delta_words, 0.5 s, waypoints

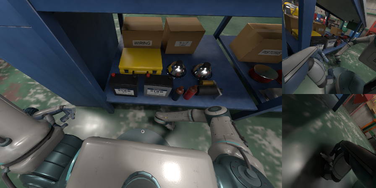R 245 878 181, -2 100 -9, 99 0 -17, 12, tips 17 26 104, 18 69 105, 7 36 87, -8 31 78, -18 32 70. L -315 436 104, 70 55 -45, -55 1 -84, 8, tips 18 -29 104, 18 -67 105, 7 -36 86, -8 -32 78, -18 -32 70. Camera 880, 0 86 51, 100 0 0

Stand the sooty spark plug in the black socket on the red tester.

R left 1 down 1 near 1 tipnear 4 tipleft 1 open 1t500500500m500500501r500500500l500500501 L right 0 close 1i499500499m500500500r500500500l500500500
